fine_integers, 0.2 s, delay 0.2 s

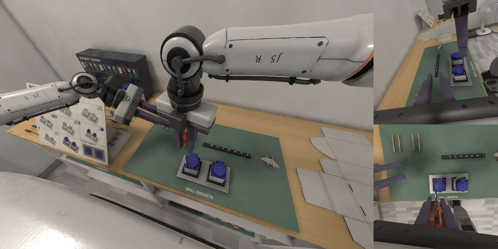R 343 92 220, 0 0 -100, -18 -98 0, 25. L 431 187 216, 26 -79 -55, -96 -18 -19, 20. Base. Camera 145 25 546, 64 21 -74, 31 -95 0
34329,9154,22049,31271,-2835,-65,2476,43070,18740,21568,17845,-16323,11337,1987,0,0,0

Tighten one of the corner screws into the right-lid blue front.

34426,9140,22047,28973,12056,-57,0,43083,18740,21528,17846,-16323,11336,1987,-1,2,-4
